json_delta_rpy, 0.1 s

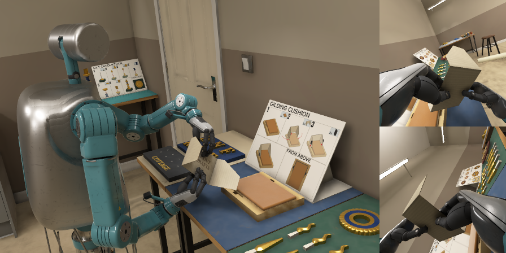R 382 -149 950, 70 31 65, 32 -94 10, 0, tips 15 40 124, 21 52 126, 4 53 125. L 426 -120 997, -26 -33 -91, -34 91 -23, 0, tips 15 -39 124, 21 -52 125, 4 -52 124. Base. Camera -104 -1216 1519, 39 86 -32, 89 -44 -11

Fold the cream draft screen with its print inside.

{"right": {"grip": 0.01, "index": {"index_x": -0.5, "index_y": 1.3, "index_z": 0.2}}}
